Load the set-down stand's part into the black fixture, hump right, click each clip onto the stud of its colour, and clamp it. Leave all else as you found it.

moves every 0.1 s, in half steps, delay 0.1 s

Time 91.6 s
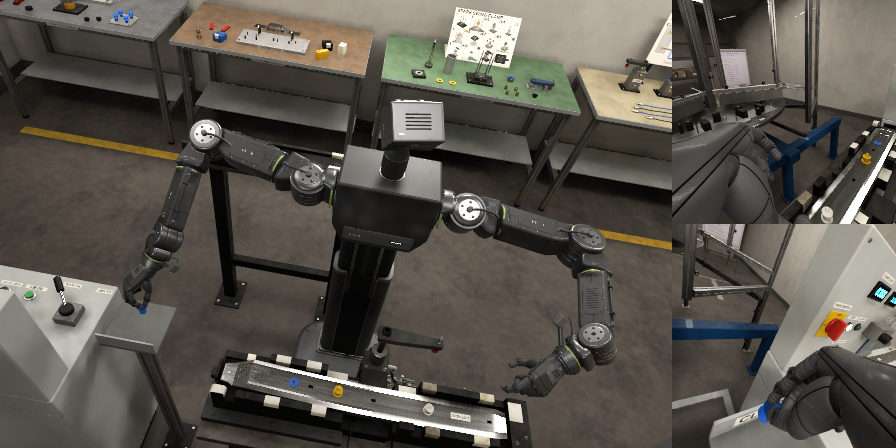C546 R402772425512593467417491445000t513532604i520544605m505545605r492536548l482535544e433699517 L621732369439576524554517583041t513497598i513424599m505463562r492467555l482467550e681707448

R637440438466466474500
R641450437471464475500
R646462435476462477500
R650474434483460482500e484518469
R652484434491456488500e477526452
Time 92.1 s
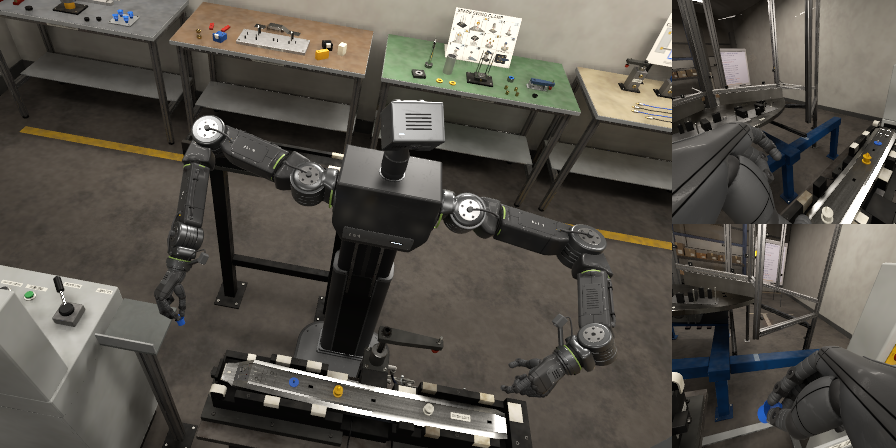C546 R432761410537582456432491427000t513532604i520544605m505545605r492536548l482535544e433700516 L621732369439576524554517583041t513497598i513424599m505463562r492467555l482467550e681707448

R654492433499452498500e473526427
R657498435504448507500
R655502435509446518500
R649506439510446524500
R641508445510448532500
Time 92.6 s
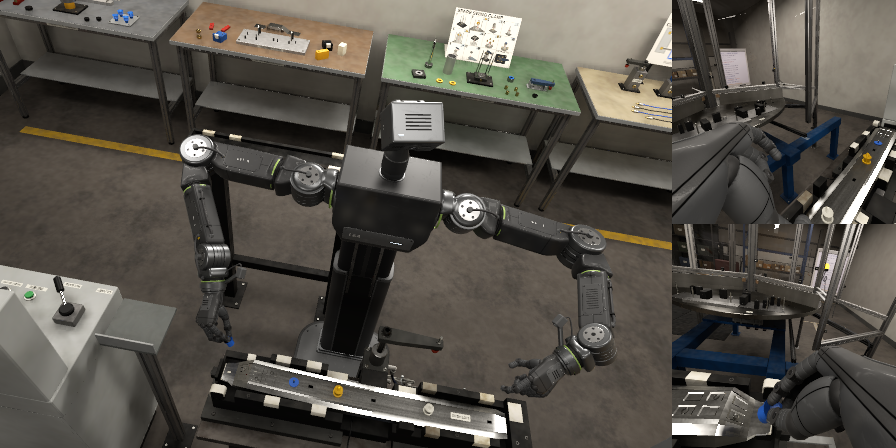C546 R462761398545585472460491409000t513532604i520544605m505545605r492536548l482535544e428704502 L621732368439576524554517583041t513497598i513424599m505463562r492467555l482467550e681707448

R628510452509452535500
R612510461507456535500t501504499i498497499m501499499
R595512467505462534500r500499501l500499501
R580512473502468531500e516520401
R567512479499472527500
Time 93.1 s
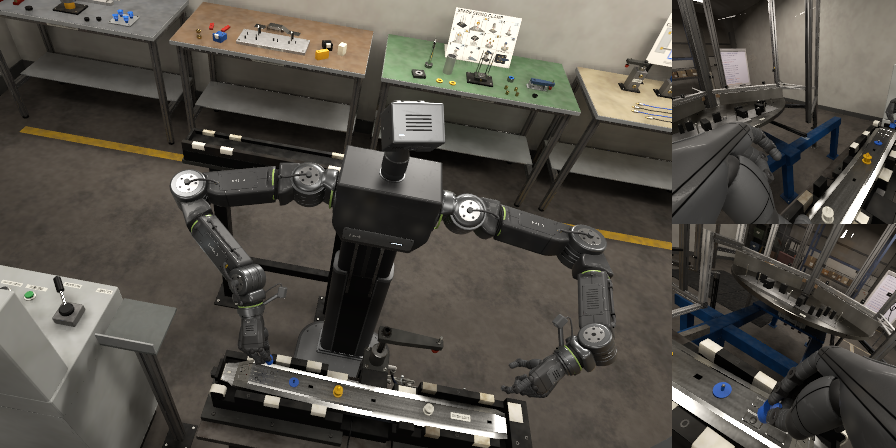C546 R488765388526596492497492400001t513531604i519545605m506545605r492535549l482534544e428714472 L621732368439576524554517583041t513497598i513424599m505463562r492467555l482467550e681707448

R558510483498476525500
R544510487499482519500
R531508492500488515500
R517504495498492509500i499495498
Rt500505498
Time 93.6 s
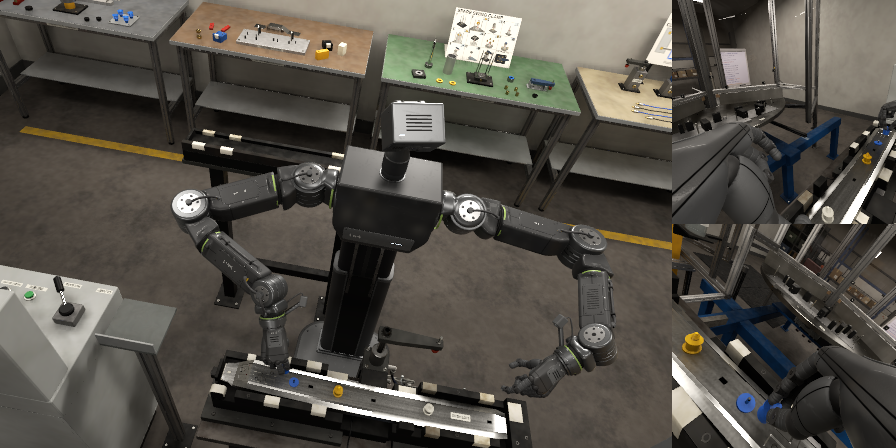C546 R497767384513599494511492401002t513531604i519545605m506545605r492535549l482534545e431716460 L622732368439576524554517583041t513497598i513424599m505463562r492467555l482467550e681707448

hold
Rt501506498
hold
hold
hold
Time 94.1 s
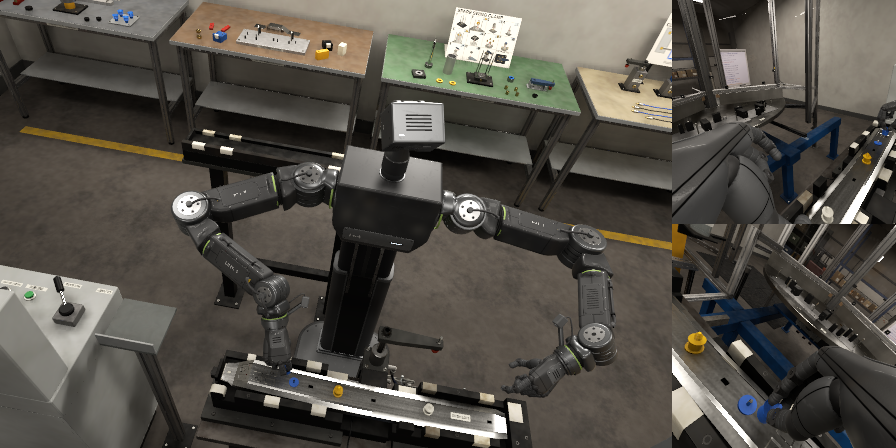C546 R497767384513599493512492401001t513531604i519545605m506545605r492535549l482534545e431716460 L621732368439576524554517583041t513497598i513424599m505463562r492467555l482467550e681707448

hold
R497500503
Rt501507498r499501499
Rm499498499
Rl501501499
hold
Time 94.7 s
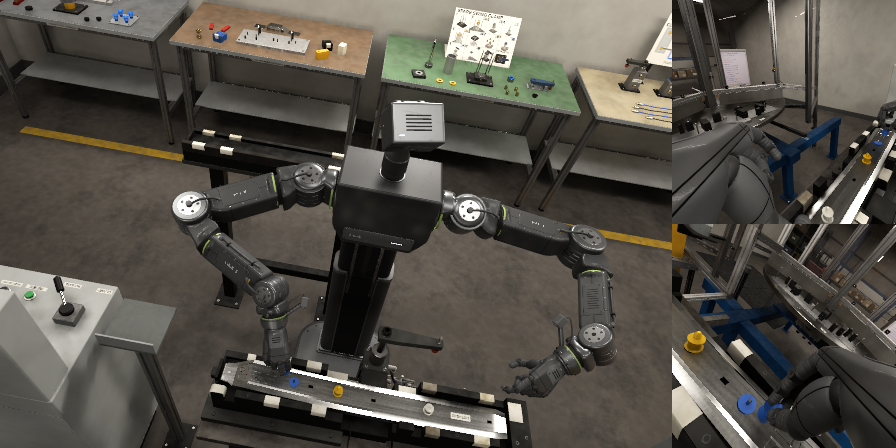C546 R497767384513599493512492401001t513531604i519545605m505545604r491536548l482534544e431716460 L621732368439576524554517583041t513497598i513424599m505463562r492467555l482467550e681707448

hold
R506500498t501504499i499496499m501499500l500500501
R513504495r500499501
R524510488l500499501
R529514484
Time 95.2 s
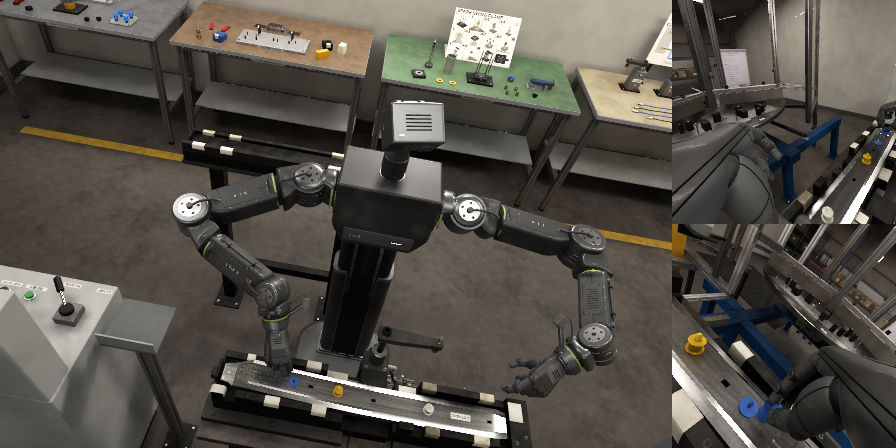C546 R499768383513599493512492401001t513531604i519545606m506545605r491535549l482534545e432717458 L621732369439576524554517583041t513497598i513424599m505463562r492467555l482467550e681707448

R524518488
R514520492
R506520498
R502520501
R501520502t501505499
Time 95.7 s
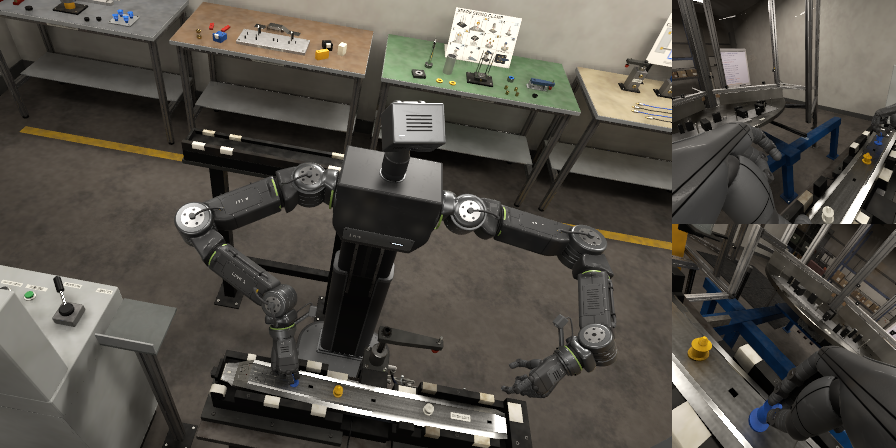C546 R502772381513599493512492401002t513531604i519545606m506545605r491535549l482534545e434720454 L622732368439576524554517583041t513497598i513424599m505463562r492467555l482467550e681707448

R501518502
R501514502t501506498i499496498
R501510502
hold
Rt501507498i499495498m499498499r500501499l501501499
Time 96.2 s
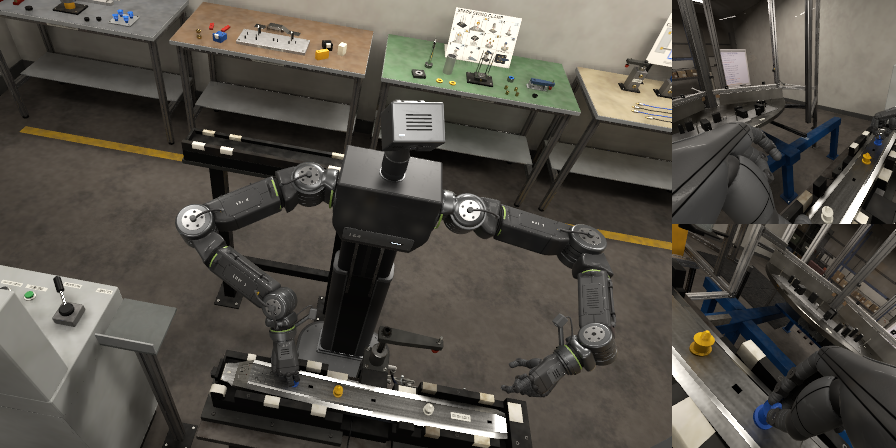C546 R502774381513599493512491401002t513531604i520545605m506545605r491535549l482534545e434721453 L622732369439576524554517583041t513497598i513424599m505463562r492467555l482467550e681707448

R499502502t500508498i500496499m499497499
R499498502
R499494502m500497499
R499492502
hold
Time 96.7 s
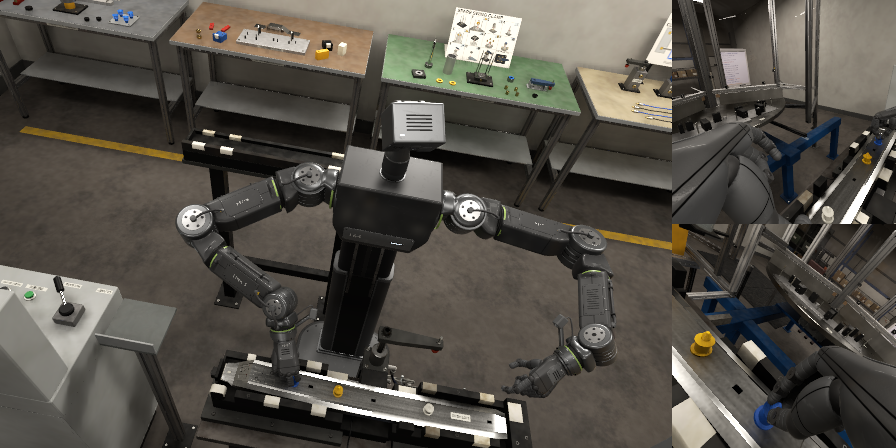C546 R503774381513599494512492401000t513532604i521545606m505545605r491536549l482535544e434721453 L622733368439576524554517583041t513497598i513424599m505463562r492467555l482467550e681707448

hold
Ri498495498m500496498
hold
R499496502
hold
hold
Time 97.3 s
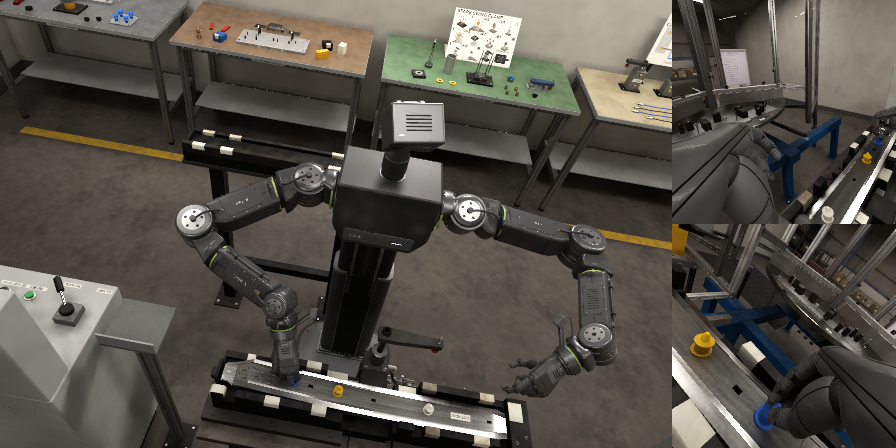C546 R503773381513599493512492401000t513532604i520545606m505545605r491536549l482535544e434720453 L622732368439576524554517583041t513497598i513424599m505463562r492467555l482467550e681707448

R499498502
Rt500504499i500498499m500498499
R499500504t500501500i500500501m500499500
R499500504t500499500i500501500m500501500
Rt500498500i499501500m500502500
R499496502t500498500i499502499m500503500
R496486501t500497500i500506500m500503500
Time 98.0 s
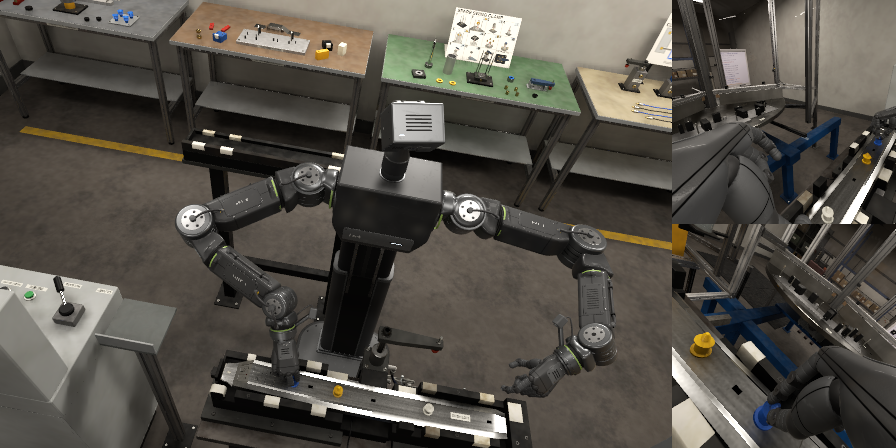C546 R503773381513599493512492401003t512531605i520546607m505546605r491536549l482535544e434721453 L621732368439576524554517583041t513497598i513424599m505463562r492467555l482467550e681707448

R483472496499506496500t500497500i501507500m500503500
R460460490497514490500t500492500i500510497m500508500r500500501l500499501
R426462478495526483500t500488500i500516499m500513500l500500503e481474538
R392470466492536475500t500484500i500517499m500516500r500498504l500499504
R369482458489544472500i501514500m500512500r500499503
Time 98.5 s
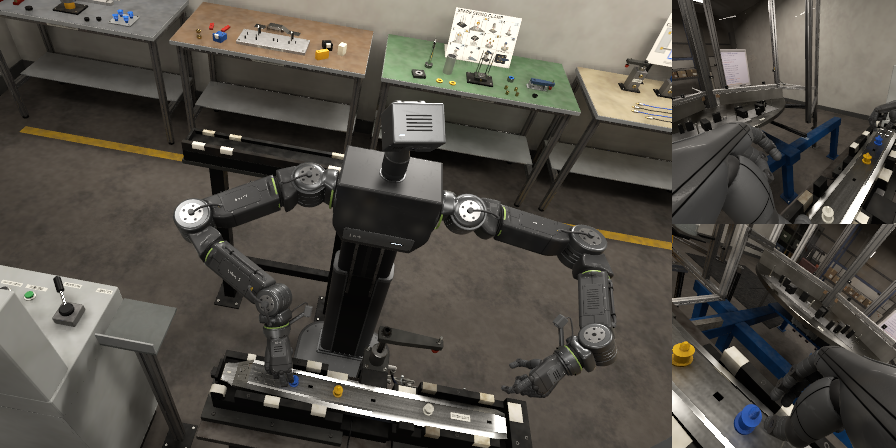C546 R497768379517598491505490401021t512522605i519555606m505556605r491536549l482534545e432718457 L622732368439576524554517583041t513497598i513424599m505463562r492467555l482467550e681707448

R358490454486548471500
R362496455485546473500i500502499r500500502l500500501
R372498459485544475500l500500501
R385500464484540479500r500500502
R396500467485536481500
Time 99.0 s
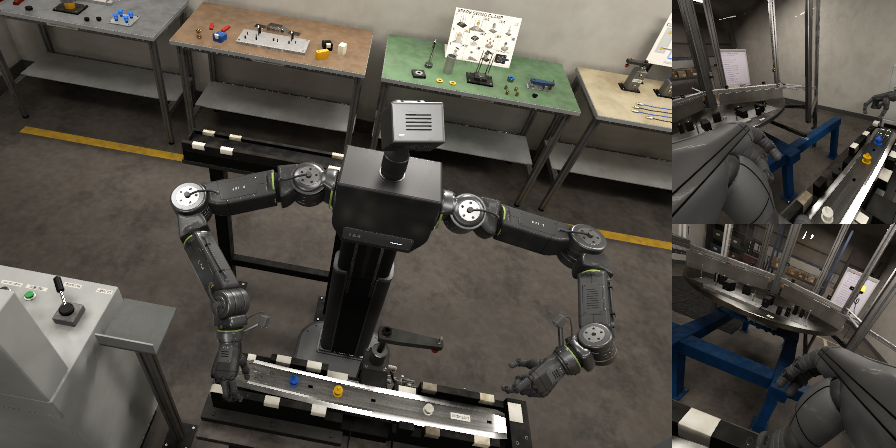C546 R467765367532591473467484407045t512510605i520568605m505568605r492534554l482534549e428716469 L621732368439576524554517583041t513497598i513424599m505463562r492467555l482467550e681707448

R408502472484532486500r500500501l501500501
R417502474484528488500
R428500477487526489500r500499501
R437500479487522491500l500499500
R448500484490518492500
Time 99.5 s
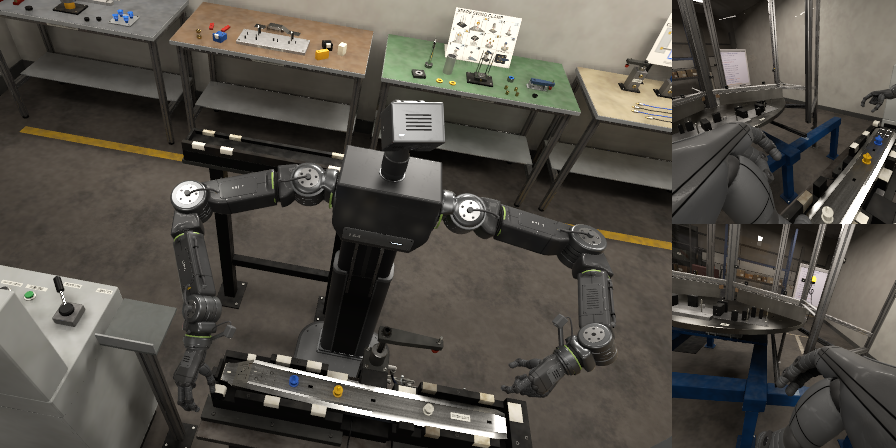C546 R448765360534583456445479419045t512510605i520568605m505568605r492534555l482533550e428718471 L621732368439576524554517583041t513497598i513424599m505463562r492467555l482467550e681707448

R462500489493514496500
R478500495495508497500
hold
hold
hold
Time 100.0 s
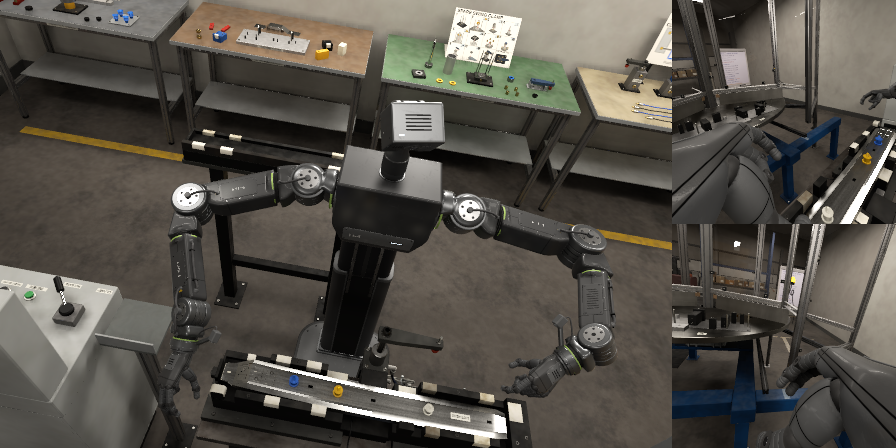C546 R442765358533580450439478424045t512510605i520568605m505568605r492533556l482533550e428719470 L621732368439576524554517583041t513497598i513424599m505463562r492467555l482467550e681707448

B500500499
B501496493
B504489482
B506482469
R488504501 B508474457
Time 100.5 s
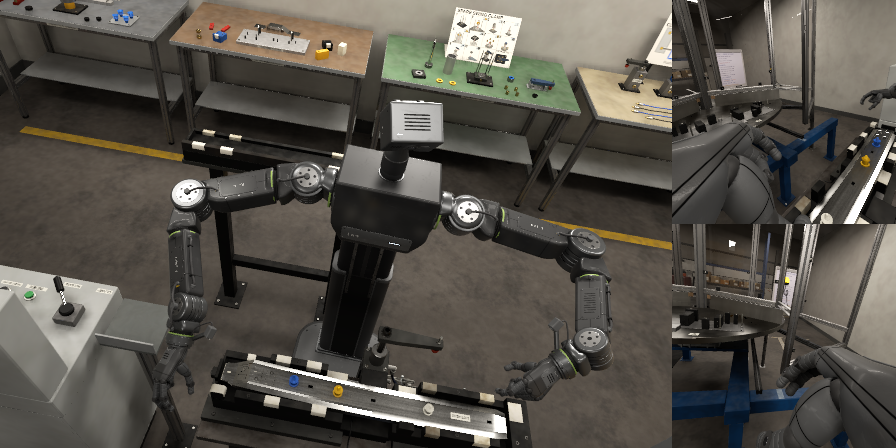C546 R433765363530580448435477427045t512510605i520568605m505568605r492533556l482533550e423719476 L613733365440575527558517580041t513497598i513424599m505463562r492467555l482467550e674707441

B510467447
B512462438
L495498505500500500500 B512458430
L502498506 B513454425
B513452422
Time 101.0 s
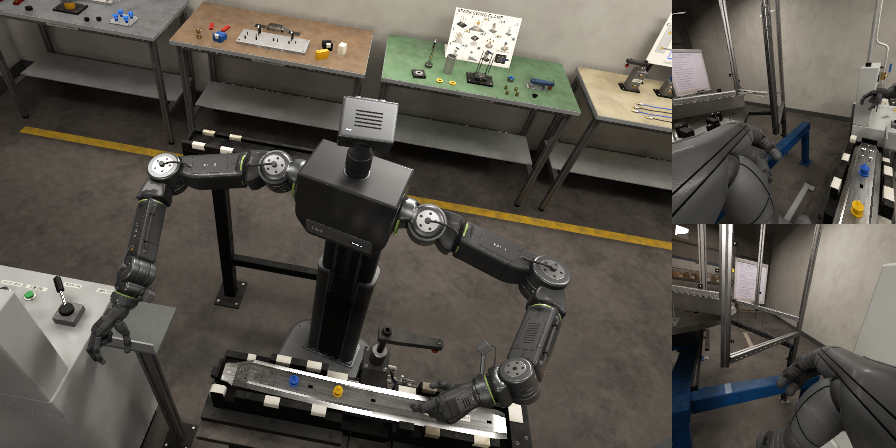C546 R388766390519580443422478442045t512510605i520568605m505568605r492533556l482533550e406719498 L565733355447576539573517566041t513497598i513424599m505463562r492467555l482467550e647707420

B513452421
B513453423
B513455427
B512459433
B510464441
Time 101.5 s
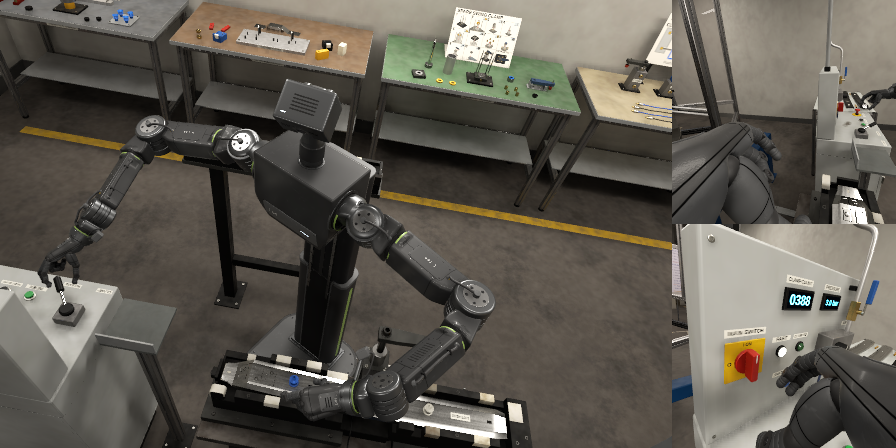C546 R337766445502580440408478468045t512510605i520568605m505568605r492533556l482533550e386719547 L495732359461576553589517542041t513497598i513424599m505463562r492467555l482467550e588707394

B509470450
B507477461
B505484474
B503492488
hold
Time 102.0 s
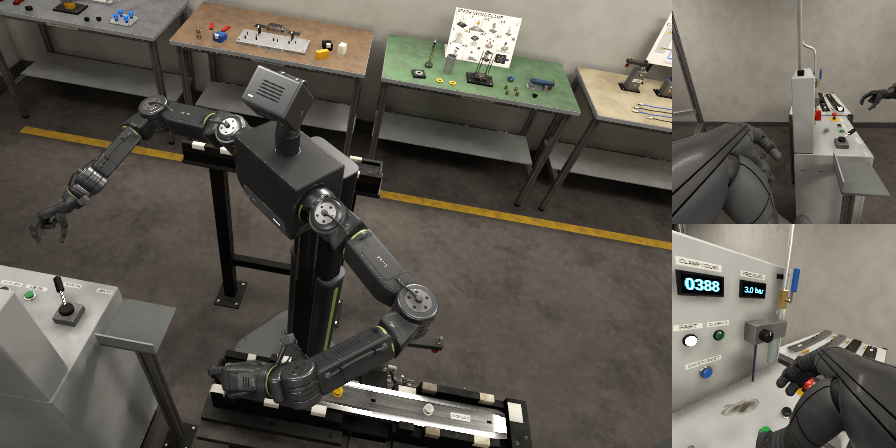C546 R321766472494580440405478480045t512510605i520568605m505568605r492533556l482533550e382719567 L467732367468576557594517530041t513497598i513424599m505463562r492467555l482467550e564707390

hold
hold
hold
hold
R498516501
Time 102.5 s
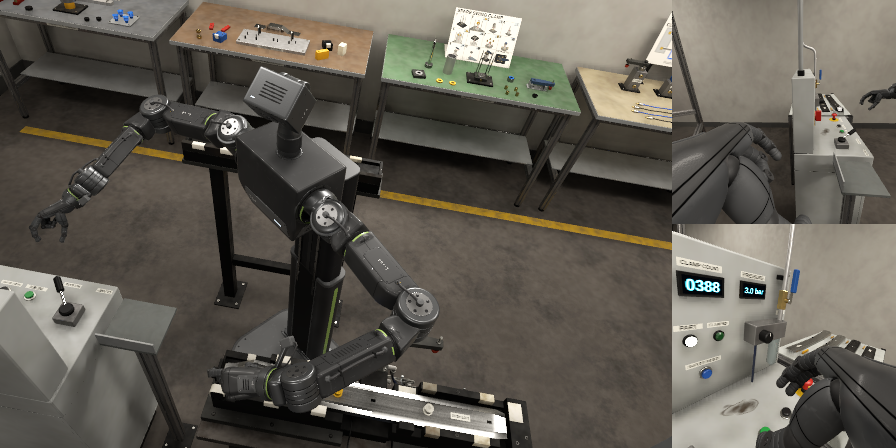C546 R322765471494580440405478480045t512510605i520568605m505568605r492533556l482533550e382719566 L468732366468575557594517530041t513497598i513424599m505463562r492467555l482467550e564707390

R499532496
R501562487
R503586481
R502608477
R502618475
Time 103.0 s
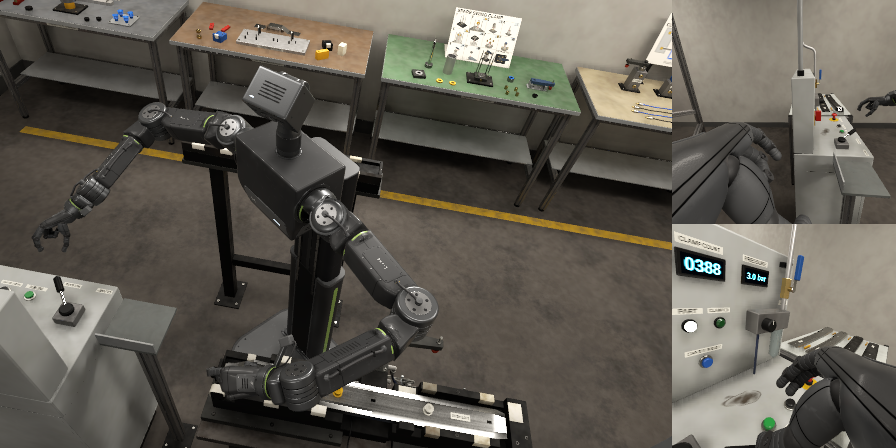C546 R322779467494580440405478479045t512510605i520568605m505568605r492533556l482533550e382726561 L468732366468576557594517530041t513497598i513424599m505463562r492467555l482467550e564707390

R499614473
R498602469
R500582467
R500564467t500503500i500497500m500497500
R502544475t500505500i500495500m500495500
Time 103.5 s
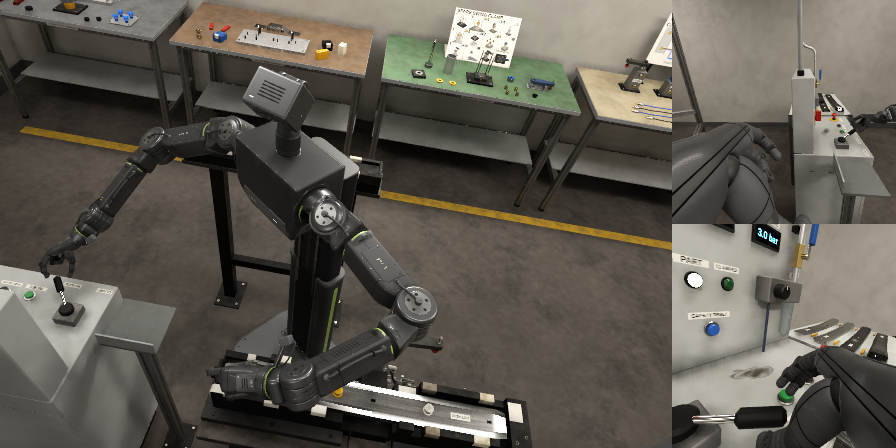C546 R321800461495580440405478479044t512511605i520567605m505567605r492533556l482533550e384741550 L468732366468576557594517530041t513497598i513424599m505463562r492467555l482467550e564707390

R506528484500504500500i500495500m500495500
R518516497500508500500t500501500i500499500m500499500e509518496
R533506508500514500500t501505499i500498500m500498499r500500499e514518515
R550500516500520500500t500502500m500498500r500501500e522522529
R564498516500526500500t500503500e527526532
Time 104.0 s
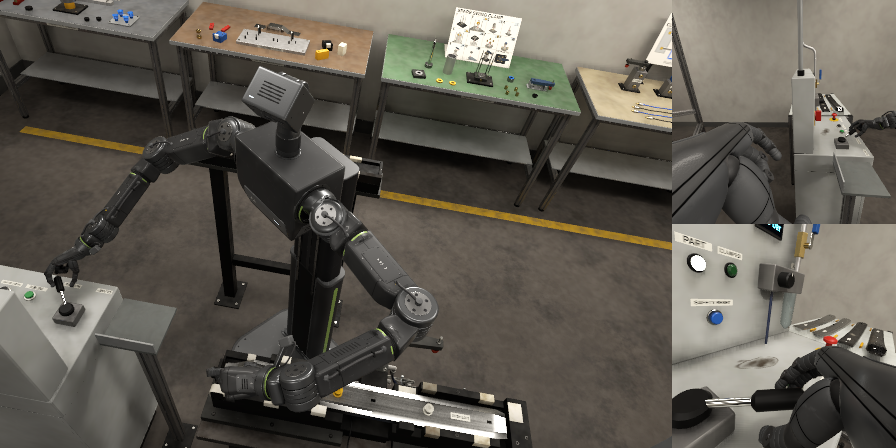C546 R325804460490580441403478486036t513517604i520564605m505566606r492534555l482533550e386746550 L468732366468576557594517530041t513497598i513424599m505463562r492467555l482467550e564707390

R575498510500528500500t500507499i500495499m500493498r500500499l500501499e529528524
R581498500499528502500t501513497i499492498m500491497r500500497l501500498e528532511
R579496488499528502500t500498500i500498500m500498500r500500501l500500501
R575498478498528501500
R569500470500528500500r500500502
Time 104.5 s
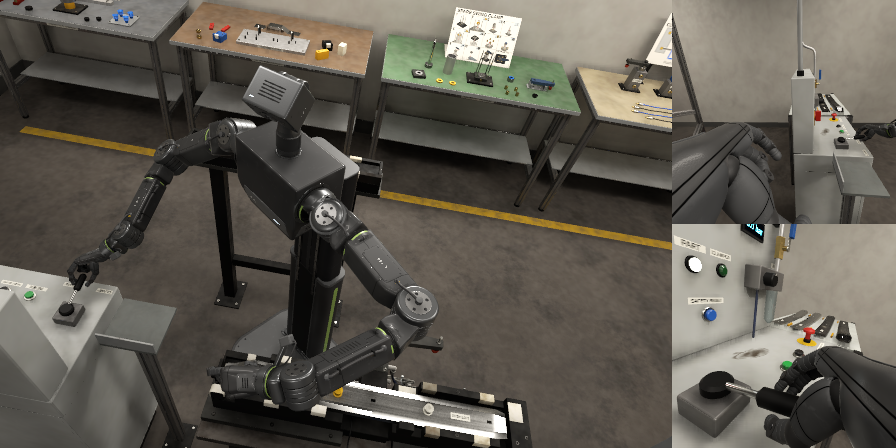C546 R340804460477580444403477507030t513520604i520563605m505562605r492534555l482533550e392753553 L468732366468576557594517530041t513497598i513424599m505463562r492467555l482467550e564707390

R561500465500526500500m501501500
R549500467500520500500m501500500
R535500474500514500500i500497500
R519500485i500497500
Ri500499500
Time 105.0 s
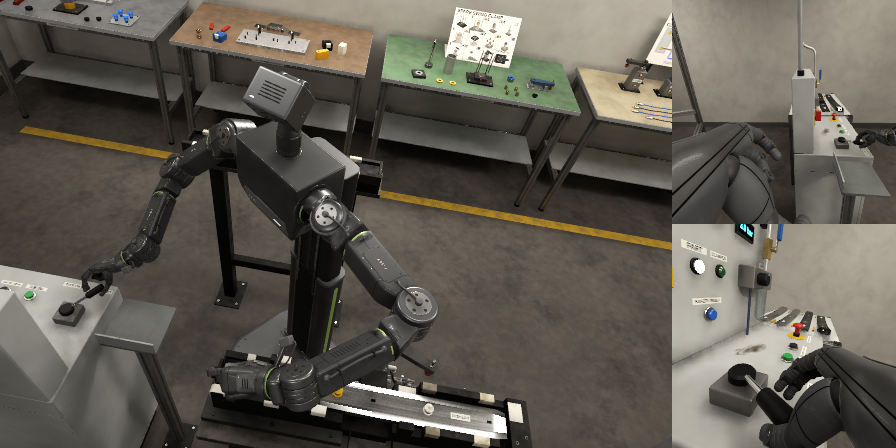C546 R349804454470580448405477521033t513517604i520562606m506562605r492534556l482533550e396760546 L468733366468575557594517530041t513497598i513424599m505463562r492467555l482467550e564707390

hold
R502500501499500498500
hold
hold
hold
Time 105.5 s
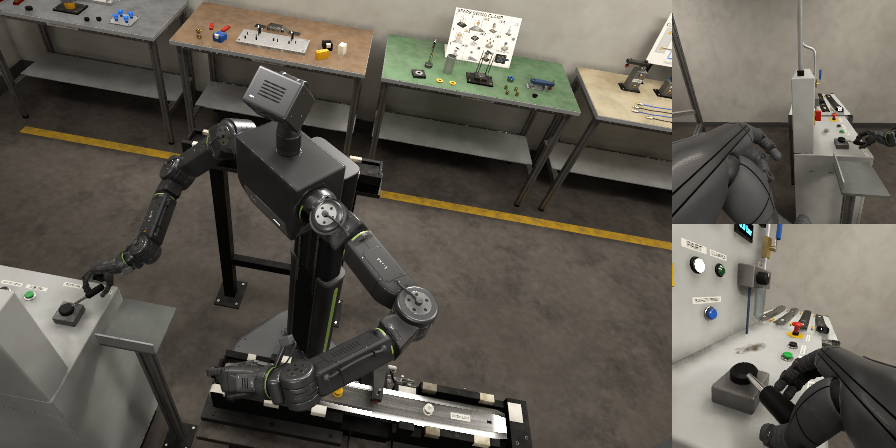C546 R349804454470580448405478521033t513517604i520563606m506562605r492534556l482533550e396760545 L468732366468576557594517530041t513497598i513424599m505463562r492467555l482467550e564707390

Ri500498499
Rt500499500m500501500
Rt500494500i499504500m500506500
Rt500488500i499512500m500512500
R501498502t500484500i499519500m500516500
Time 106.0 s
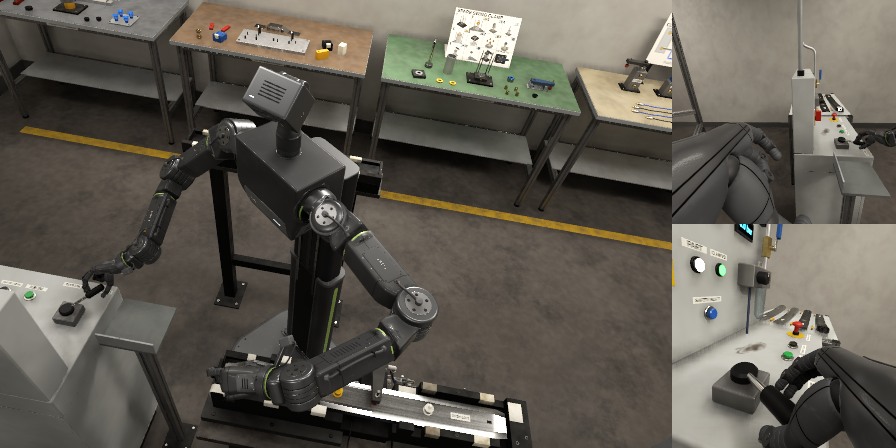C546 R350804453470580448405478521044t513511604i519568605m506568606r492534556l482533550e396760545 L468732366468575557594517530041t513497598i513424599m505463562r492467555l482467550e564707390

Rt500485500i500516500m500515500
Ri501508500
hold
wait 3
R501496504
R505486511e492490508
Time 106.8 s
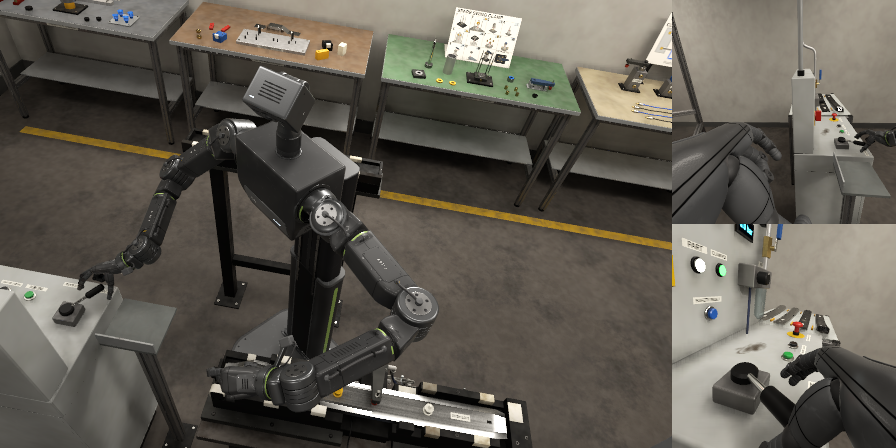C546 R349804453470580448405478521074t513496604i520583605m506583606r492534556l482533550e396760545 L468732366468575557594517530041t513497598i513424599m505463562r492467555l482467550e564707390

R509474520
R514454529498496501500
R516436539498492501500
R514416548496482501500
R510400553492474502500
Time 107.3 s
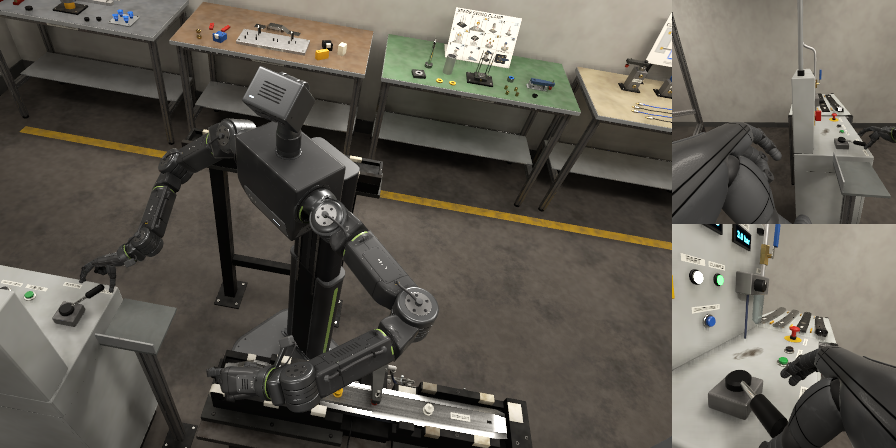C546 R352797457471580447404478519074t513496604i520583605m506583606r492534556l482533550e394756551 L468732366468575557594517530041t513497598i513424599m505463562r492467555l482467550e564707390

R506392554490466501500e475398593
R503390551490464501500e478384590
R501406543492468500500e485390576
R502428532494476500500
R502454522496484499500
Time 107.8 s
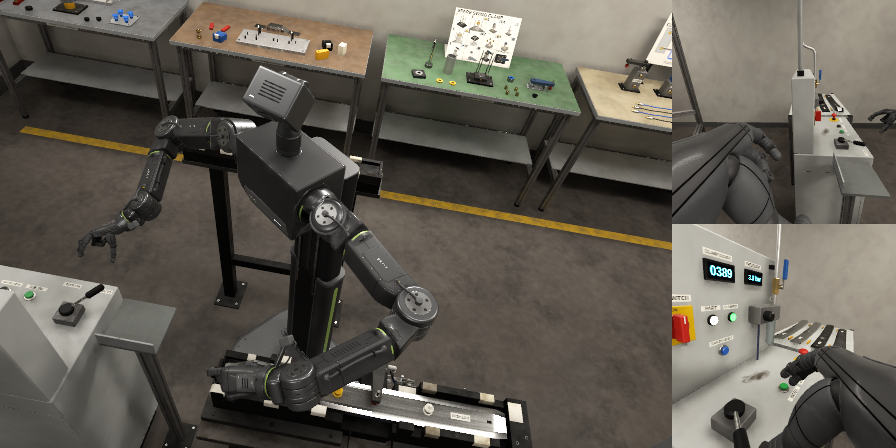C546 R353774468484576437403478498074t513496604i520583606m506583606r492534556l482533550e390733572 L468732366468575557594517530041t513497598i513424599m505463562r492467555l482467550e564707390

hold
hold
hold
hold
hold
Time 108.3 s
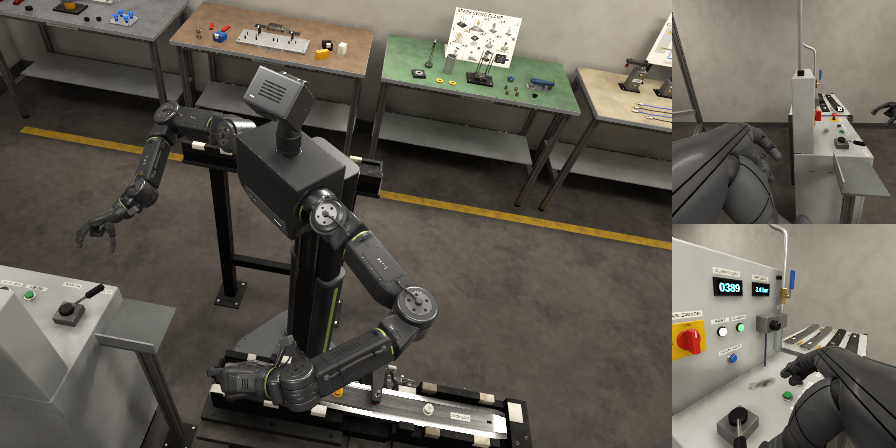C546 R353770470488575435403478493074t513496604i520583606m506583606r492534556l482533550e390729574 L468732366468575557594517530041t513497598i513424599m505463562r492467555l482467550e564707390

hold
hold
hold
hold
hold
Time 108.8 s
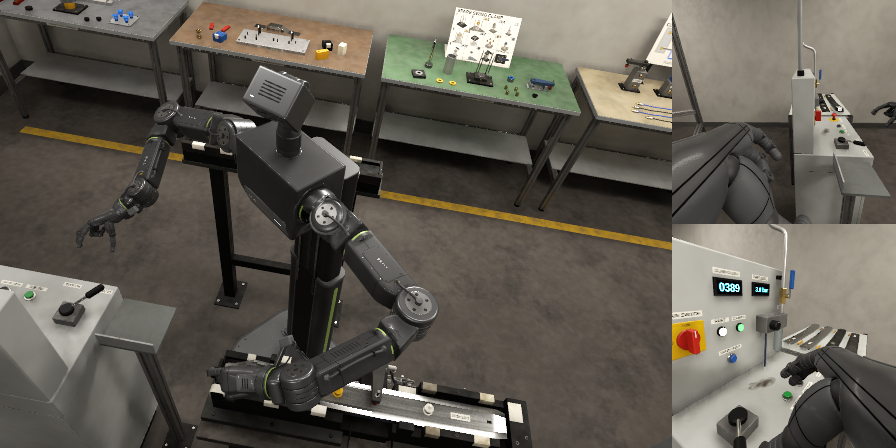C546 R353770470487575435403478493074t513496604i520583606m506583606r492534556l482533550e390729574 L468732366468576557594517530041t513497598i513424599m505463562r492467555l482467550e564707390

hold
hold
hold
hold
hold
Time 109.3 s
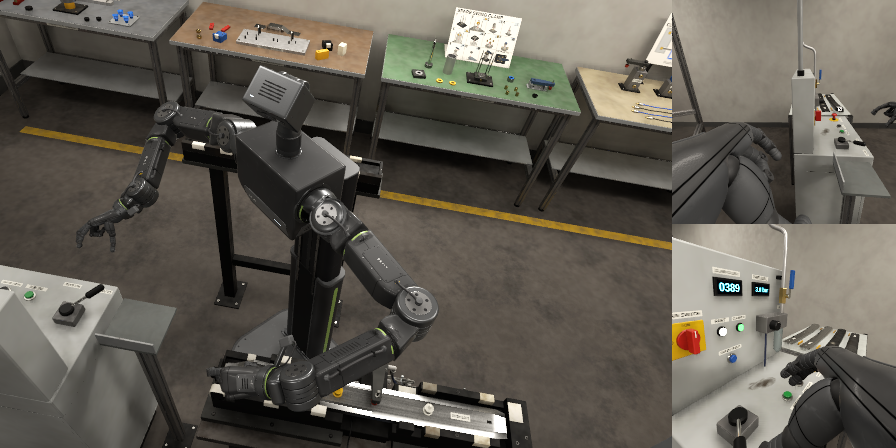C546 R353770470488575435403478493074t513496604i520583606m506583606r492534556l482533550e390729574 L468732366468576557594517530041t513497598i513424599m505463562r492467555l482467550e564707390

done
